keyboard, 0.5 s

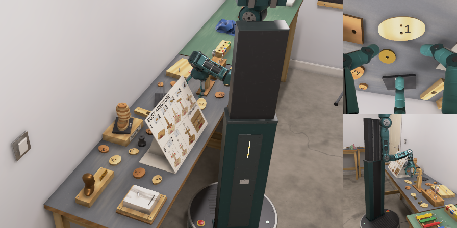R 144 1316 2049, -12 99 4, -62 -4 -79, 80, tips 0 -48 153, 42 24 152, -41 24 153. Base. Camera 1409, 0 58 81, 100 0 0

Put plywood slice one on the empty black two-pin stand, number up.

> d33 f29 s4 k2 q2 l6
